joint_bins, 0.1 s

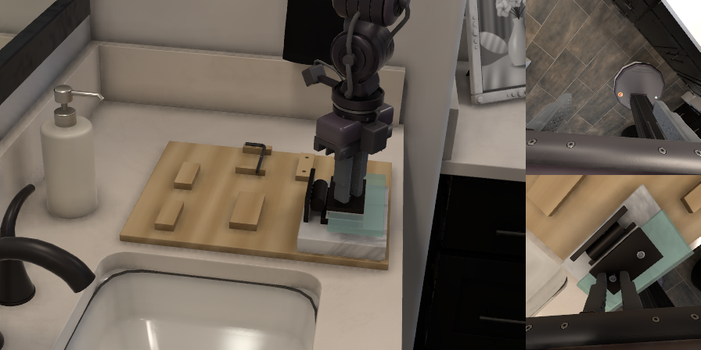R joints 3 128 -46 137 -36 2 -163, 236 -412 84, 0 0 -100, -97 -24 0, 17. L joints 7 138 18 128 -71 51 142, 343 296 351, 0 0 -100, 0 -100 0, 110. Torso joints 836. Base. Camera 897 430 697, -46 -74 -49, -86 51 3

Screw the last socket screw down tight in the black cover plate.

128 128 128 128 128 128 128 1 128 128 128 128 128 128 128 255 128 128 128 128
